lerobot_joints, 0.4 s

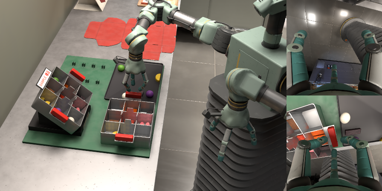R joints 106 76 -109 120 -121 103 4, 383 -395 131, 1 0 -100, -99 -13 -1, 39, tips 0 -28 146, 23 14 147, -24 14 146. L joints 116 48 -90 112 -111 126 -69, 418 234 311, 0 0 -100, 0 -100 0, 142, tips 0 82 147, 71 -41 147, -71 -41 147. Torso joints 402. Base. Camera 1261 944 1259, -46 -66 -59, -84 54 4
{"right_j1.pos": 106.3, "right_j2.pos": 75.7, "right_j3.pos": -108.7, "right_j4.pos": 120.1, "right_j5.pos": -120.7, "right_j6.pos": 102.8, "right_j7.pos": 4.0, "right_grip.pos": 28, "right_thumb_x.pos": 0.0, "right_thumb_y.pos": -28.4, "right_thumb_z.pos": 146.5, "right_index_x.pos": 23.4, "right_index_y.pos": 14.0, "right_index_z.pos": 146.7, "right_middle_x.pos": -23.9, "right_middle_y.pos": 13.6, "right_middle_z.pos": 146.4, "left_j1.pos": 116.0, "left_j2.pos": 48.4, "left_j3.pos": -90.0, "left_j4.pos": 111.9, "left_j5.pos": -111.2, "left_j6.pos": 126.4, "left_j7.pos": -68.7, "left_grip.pos": 100, "left_thumb_x.pos": 0.0, "left_thumb_y.pos": 82.0, "left_thumb_z.pos": 146.6, "left_index_x.pos": 71.1, "left_index_y.pos": -41.0, "left_index_z.pos": 146.5, "left_middle_x.pos": -71.1, "left_middle_y.pos": -41.0, "left_middle_z.pos": 146.5, "t1.pos": 401.8, "forward.pos": 0.0, "left.pos": 0.0, "turn_left.pos": 0.0}

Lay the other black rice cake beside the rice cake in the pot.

{"right_j1.pos": 103.4, "right_j2.pos": 86.6, "right_j3.pos": -106.2, "right_j4.pos": 125.7, "right_j5.pos": -124.5, "right_j6.pos": 105.3, "right_j7.pos": 36.2, "right_grip.pos": 28, "right_thumb_x.pos": 0.0, "right_thumb_y.pos": -29.0, "right_thumb_z.pos": 145.9, "right_index_x.pos": 23.9, "right_index_y.pos": 14.4, "right_index_z.pos": 146.9, "right_middle_x.pos": -24.7, "right_middle_y.pos": 14.0, "right_middle_z.pos": 146.8, "left_j1.pos": 116.0, "left_j2.pos": 48.3, "left_j3.pos": -90.1, "left_j4.pos": 111.9, "left_j5.pos": -111.2, "left_j6.pos": 126.4, "left_j7.pos": -68.8, "left_grip.pos": 100, "left_thumb_x.pos": 0.0, "left_thumb_y.pos": 82.0, "left_thumb_z.pos": 146.6, "left_index_x.pos": 71.1, "left_index_y.pos": -41.1, "left_index_z.pos": 146.5, "left_middle_x.pos": -71.1, "left_middle_y.pos": -41.0, "left_middle_z.pos": 146.5, "t1.pos": 401.8, "forward.pos": 0.0, "left.pos": 0.0, "turn_left.pos": 0.0}
